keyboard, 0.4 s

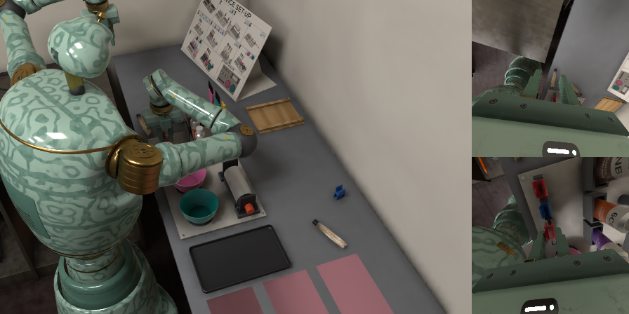R -216 1070 1163, 0 100 0, 94 0 33, 20. L -427 898 1443, 0 100 0, 91 0 41, 36. Base. Camera 1160, 0 70 71, 100 0 0

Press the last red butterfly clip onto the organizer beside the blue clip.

R> a1 f12 k2 e1 l1 x20
